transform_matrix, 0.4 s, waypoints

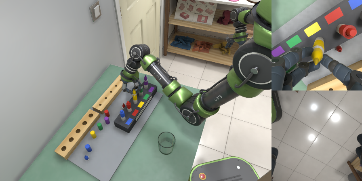R 660 -186 82, 0 0 -100, 100 0 0, 126, tips 0 -75 146, 12 74 147, -12 74 147. L 467 504 144, -3 -8 -100, -17 98 -7, 3, tips 0 13 144, 12 -14 147, -12 -1 144. Base. Camera -204 572 935, 64 -8 -76, -20 -98 -8
right matrix: 0.000 1.000 -0.003 0.660 1.000 0.000 -0.001 -0.186 -0.001 -0.003 -1.000 0.082; gripper: 0.126; thumb: 0.000 -0.075 0.146; index: 0.012 0.074 0.147; middle: -0.012 0.074 0.147
left matrix: -0.985 -0.173 -0.026 0.467 -0.171 0.982 -0.078 0.504 0.039 -0.073 -0.997 0.144; gripper: 0.003; thumb: 0.000 0.013 0.144; index: 0.012 -0.014 0.147; middle: -0.012 -0.001 0.144
base: 0.000 0.000 0.000

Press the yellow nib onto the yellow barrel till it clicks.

left matrix: -0.985 -0.173 -0.026 0.466 -0.171 0.982 -0.079 0.504 0.039 -0.073 -0.997 0.121; gripper: 0.000; thumb: 0.000 -0.005 0.136; index: 0.012 0.008 0.137; middle: -0.012 0.009 0.139
